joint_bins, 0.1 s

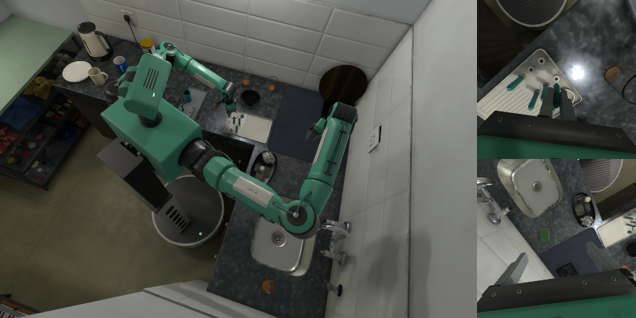R joints 9 111 5 104 114 -98 15, 428 -548 1362, 0 0 -100, 0 100 0, 110. L joints 77 20 -104 93 -104 72 -131, 544 25 948, 0 -1 -100, 47 88 0, 12. Torso joints 803. Base. Camera -169 -551 2223, 35 23 -91, 62 -79 4

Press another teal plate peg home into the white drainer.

128 128 128 128 128 128 128 255 126 127 127 126 127 126 128 0 128 128 128 128
